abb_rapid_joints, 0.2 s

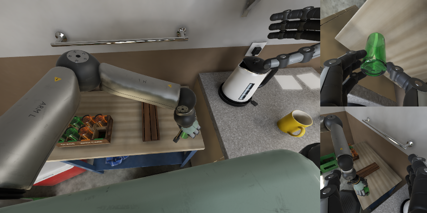R joints 70 135 -49 136 -16 51 -171, 353 -327 544, 57 69 -44, 79 -61 6, 126, tips 0 -75 145, 23 74 147, 0 74 147, -23 74 147. L joints 88 -12 -110 98 -59 -20 57, 367 -205 100, 18 -28 -94, 78 62 -3, 46, tips 0 32 144, 23 -22 146, 0 -31 147, -23 -19 146. Torso joints 754. Base. Camera 122 -17 709, 54 -10 -83, -19 -98 0
T_ROB_R: MoveAbsJ [70.4,134.6,-49.4,136.1,-15.8,51.3,-170.8], vmax, fine, tool0;
T_ROB_R: g_MoveTo 126.1;
T_ROB_R: Set_thumb [0.0,-75.4,145.1];
T_ROB_R: Set_index [23.0,73.7,146.7];
T_ROB_R: Set_middle [0.0,73.7,146.7];
T_ROB_R: Set_ring [-23.0,73.7,146.7];
T_ROB_L: MoveAbsJ [88.3,-12.3,-109.5,98.2,-59.1,-19.6,56.6], vmax, fine, tool0;
T_ROB_L: g_MoveTo 45.6;
T_ROB_L: Set_thumb [0.0,31.8,144.2];
T_ROB_L: Set_index [23.0,-21.9,146.2];
T_ROB_L: Set_middle [0.0,-31.4,146.5];
T_ROB_L: Set_ring [-23.0,-19.4,146.1];
Set_torso [754.3];
Set_base [0.0,0.0,0.0];

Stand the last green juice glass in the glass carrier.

T_ROB_R: Set_thumb [0.0,-75.3,145.1];
T_ROB_R: Set_index [23.0,73.6,146.8];
T_ROB_R: Set_middle [0.0,73.6,146.8];
T_ROB_R: Set_ring [-23.0,73.6,146.8];
T_ROB_L: g_MoveTo 30.6;
T_ROB_L: Set_thumb [0.0,11.6,138.1];
T_ROB_L: Set_index [23.0,-9.9,142.2];
T_ROB_L: Set_middle [0.0,-18.4,143.5];
T_ROB_L: Set_ring [-23.0,-8.4,142.1];
